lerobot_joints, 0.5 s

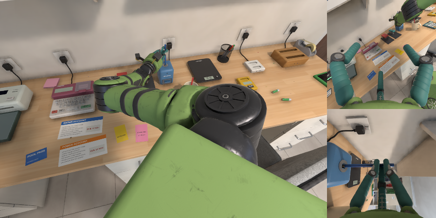R joints 71 -4 117 70 121 -34 -138, 461 -662 953, 8 -100 1, 50 4 86, 12. L joints 20 36 0 126 -84 71 -20, 438 98 1129, 31 -92 -25, -93 -35 14, 102. Torso joints 757. Camera 89 -61 1416, 31 -49 -81, -85 -53 0
{"right_j1.pos": 70.9, "right_j2.pos": -4.1, "right_j3.pos": 116.7, "right_j4.pos": 70.5, "right_j5.pos": 121.5, "right_j6.pos": -34.1, "right_j7.pos": -137.7, "right_grip.pos": 12, "left_j1.pos": 19.8, "left_j2.pos": 35.9, "left_j3.pos": 0.4, "left_j4.pos": 126.4, "left_j5.pos": -84.2, "left_j6.pos": 71.3, "left_j7.pos": -20.4, "left_grip.pos": 100, "t1.pos": 757.3}

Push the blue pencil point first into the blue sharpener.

{"right_j1.pos": 68.1, "right_j2.pos": -1.8, "right_j3.pos": 118.9, "right_j4.pos": 64.6, "right_j5.pos": 122.8, "right_j6.pos": -37.6, "right_j7.pos": -138.9, "right_grip.pos": 0, "left_j1.pos": 19.8, "left_j2.pos": 35.9, "left_j3.pos": 0.4, "left_j4.pos": 126.4, "left_j5.pos": -84.2, "left_j6.pos": 71.3, "left_j7.pos": -20.4, "left_grip.pos": 100, "t1.pos": 757.4}
